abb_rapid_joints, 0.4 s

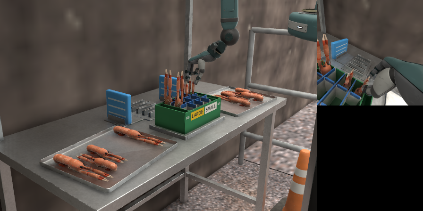R joints 15 56 128 -46 31, 507 -84 160, 22 26 -94, 78 -63 1, 11, tips 15 29 124, 15 65 125, 6 44 67. Torso joints 916. Base. Camera 569 1335 522, 5 -95 -32, -100 -6 0
MoveAbsJ [14.5,56.5,127.8,-46.1,31.1], vmax, fine, tool0;
g_MoveTo 11.0;
Set_thumb [15.0,28.6,124.2];
Set_index [15.3,65.5,125.0];
Set_middle [6.1,43.8,67.3];
Set_torso [916.3];
Set_base [0.0,0.0,0.0];

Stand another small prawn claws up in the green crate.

MoveAbsJ [14.3,56.9,127.5,-46.0,31.6], vmax, fine, tool0;
g_MoveTo 0.0;
Set_thumb [14.9,33.2,123.4];
Set_index [16.2,61.1,124.0];
Set_middle [6.4,44.0,66.9];
